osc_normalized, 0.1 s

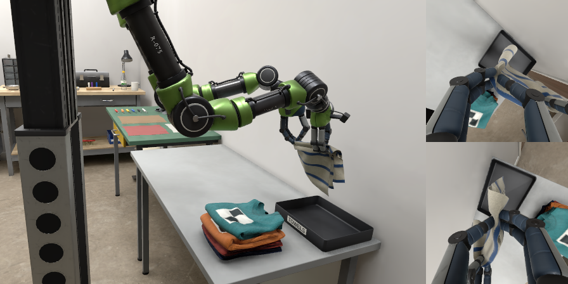R 698 -101 1096, 27 10 -96, -73 -62 -27, 1, tips 0 -9 143, 12 9 145, -12 9 145. L 663 20 1094, 26 -2 -97, 67 -72 20, 0, tips 0 8 144, 12 -9 146, -12 -9 145. Base. Camera 130 -988 1372, 22 94 -27, 98 -21 5

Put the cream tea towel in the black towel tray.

[0.066, -0.019, 0.007, 0.000, 0.000, 0.000, 1.00, 0.000, 0.000, 0.000, 0.000, 0.000, 0.000, 0.000, 0.000, 0.000, 0.062, -0.014, 0.007, 0.000, 0.000, 0.000, 1.00, 0.000, 0.000, 0.000, 0.000, 0.000, 0.000, 0.000, 0.000, 0.000, 0.000, 0.000, 0.000]
